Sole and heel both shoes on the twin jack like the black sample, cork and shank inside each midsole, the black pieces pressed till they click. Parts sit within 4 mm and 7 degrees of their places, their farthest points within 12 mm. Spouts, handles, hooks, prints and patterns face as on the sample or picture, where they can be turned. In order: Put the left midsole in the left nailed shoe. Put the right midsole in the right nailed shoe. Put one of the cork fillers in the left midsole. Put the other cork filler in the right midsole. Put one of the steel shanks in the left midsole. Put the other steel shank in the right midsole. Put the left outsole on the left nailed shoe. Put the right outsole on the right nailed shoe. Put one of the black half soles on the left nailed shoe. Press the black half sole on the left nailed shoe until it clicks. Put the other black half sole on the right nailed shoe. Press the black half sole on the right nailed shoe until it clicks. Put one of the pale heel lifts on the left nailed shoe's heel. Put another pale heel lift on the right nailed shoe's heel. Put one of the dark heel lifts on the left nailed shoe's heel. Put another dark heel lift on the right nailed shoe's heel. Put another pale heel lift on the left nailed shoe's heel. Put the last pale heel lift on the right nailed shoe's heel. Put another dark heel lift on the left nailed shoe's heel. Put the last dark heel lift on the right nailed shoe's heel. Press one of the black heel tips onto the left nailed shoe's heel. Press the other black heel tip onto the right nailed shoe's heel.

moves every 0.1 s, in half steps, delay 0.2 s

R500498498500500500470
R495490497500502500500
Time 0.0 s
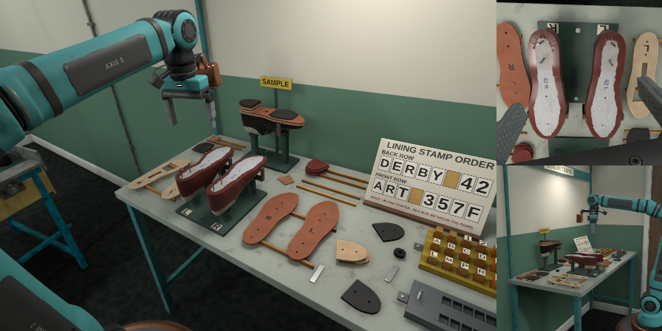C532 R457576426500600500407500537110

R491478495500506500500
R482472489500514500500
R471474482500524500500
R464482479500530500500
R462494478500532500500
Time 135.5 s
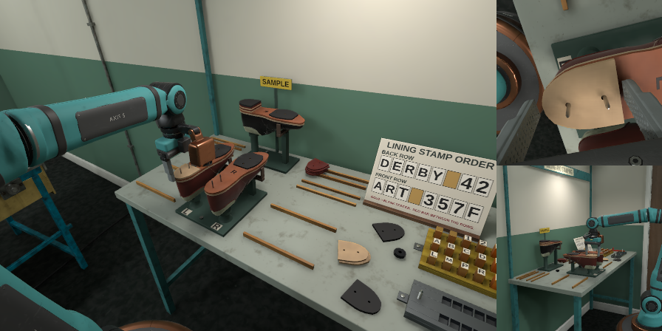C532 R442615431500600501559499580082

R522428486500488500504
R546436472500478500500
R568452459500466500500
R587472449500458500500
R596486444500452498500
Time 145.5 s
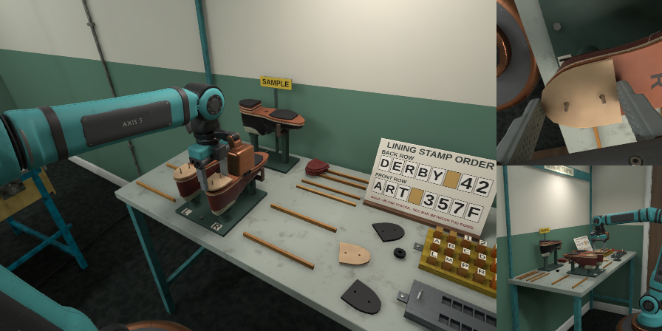C532 R469614413500600500559500580071

hold
hold
hold
R498502498502500500511
R498496498
R498474498
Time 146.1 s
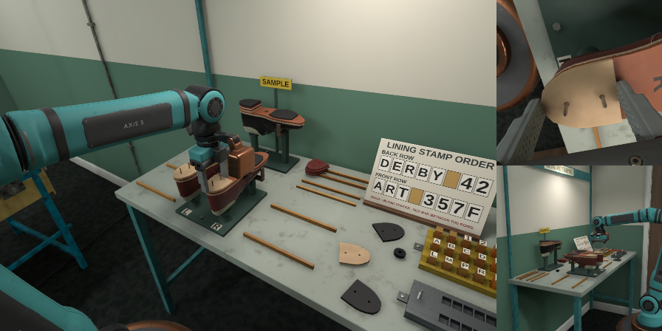C532 R469615413500600499560501580074

R500450498
R509434503
R520428511500502502504
R548438531503504504500
R575456549505506507500
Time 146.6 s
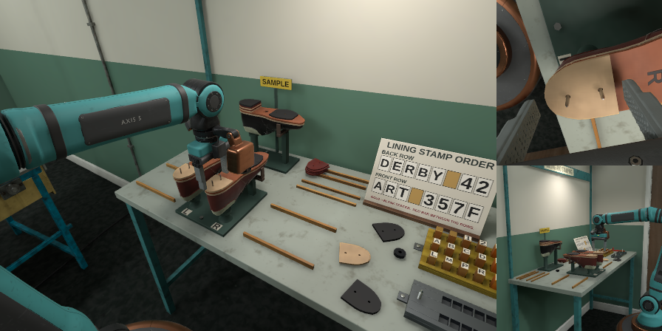C532 R469609413500600500560500580086

R600480565508508509500
R613498573508510511500
R620510578510510511500
R622516579510510511500
R622520577510512511500
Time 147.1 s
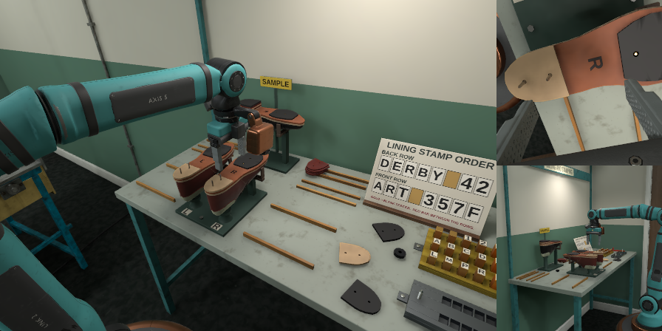C532 R485603424495600504563500577086

R622522577509512509500
R624524577509512509500
R622526579509510509500
R622530577511510508500
R618536578511510508500
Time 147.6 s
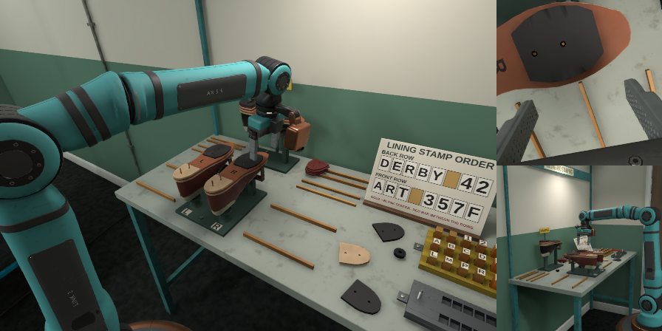C532 R509607441488599510569501572086

R616540578511512508500
R616544578509512509500
R614548579511512508500
R612552579511512508500
R608558578511512508500
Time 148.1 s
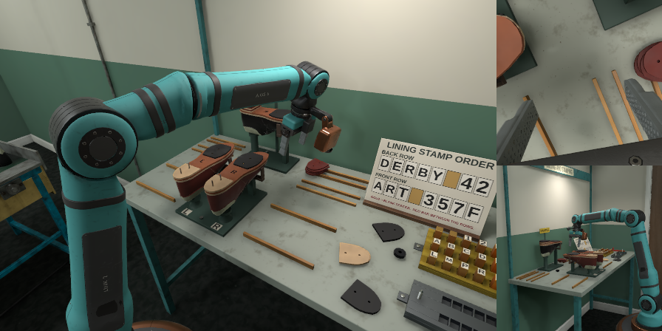C532 R533615457483597518574501567086

R601562573509510507500
R581568564509508505500
R555570554507506503500
R528562538
R508548525
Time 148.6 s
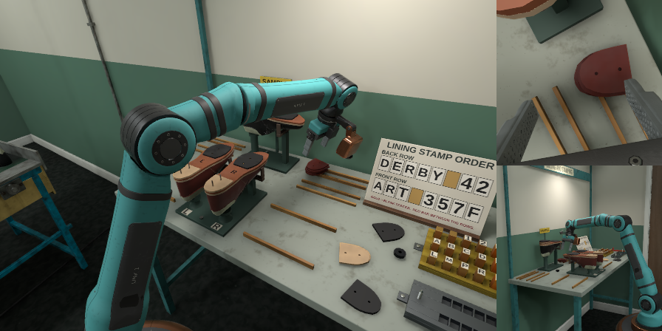C532 R553627472479594525578501562086

R500528512
hold
R498504500
hold
hold
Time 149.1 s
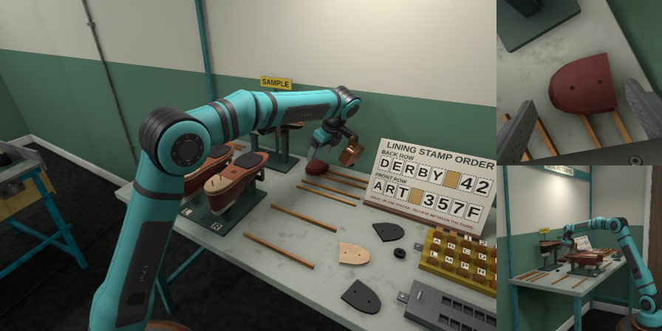C532 R555635476479594527579501561086

hold
R495510505
R493526509
R490540514
R490546514
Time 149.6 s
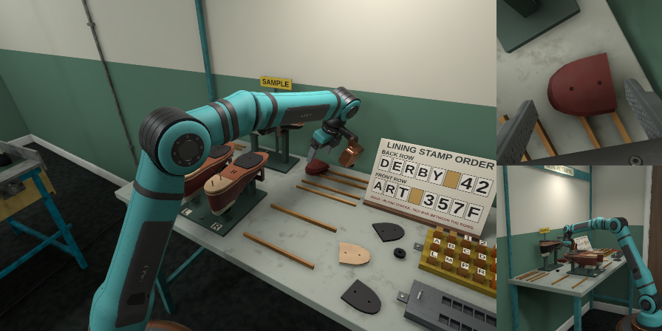C532 R555637477479594527579500561086

R490540514502502498500
R491530509
R493518505
R496506503500500500500
hold
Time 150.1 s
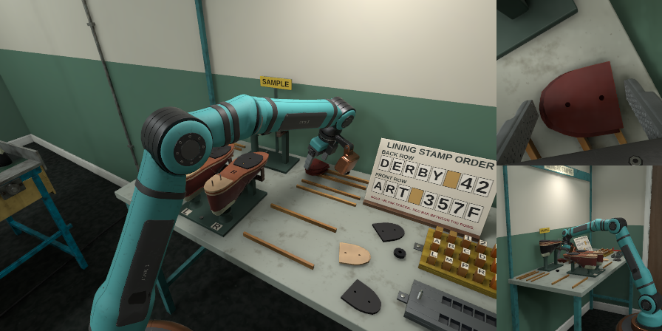C532 R553645479479594527579500561086

R498498500500500500474
hold
hold
hold
hold
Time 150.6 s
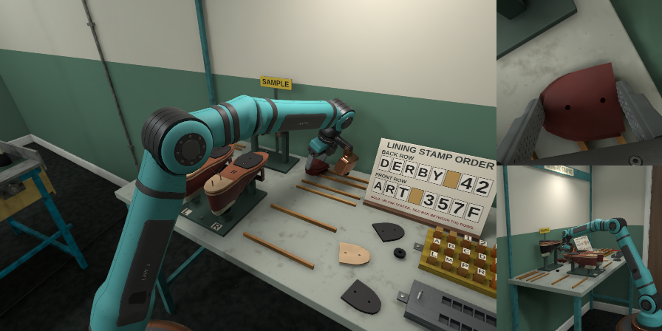C532 R553645479479594527579500561071

hold
R499476492
R499456484
R488426474
R468408465500498500500
R440400457500496500500
R415400453500494500500
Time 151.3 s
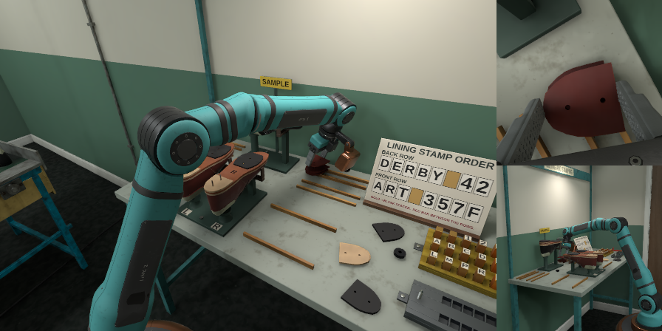C532 R552637476479594527579500561071

R397406452500492500500
R387412453500490500500
R381418454500490500500
R377422455500490500500
R373428454500490500500
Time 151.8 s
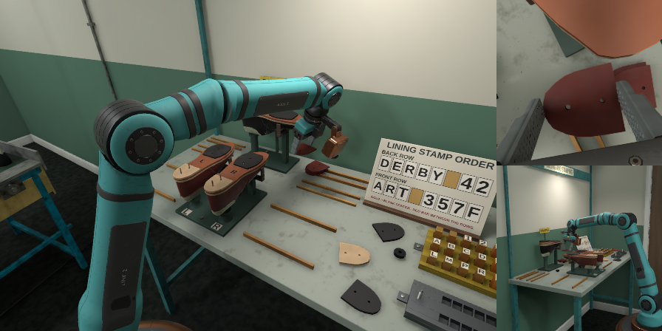C532 R534619467478594526576499565071

R371434454500490502500
R367444453500490502500
R364454451500490502500
R362464449500490500500
R360470448500490500500
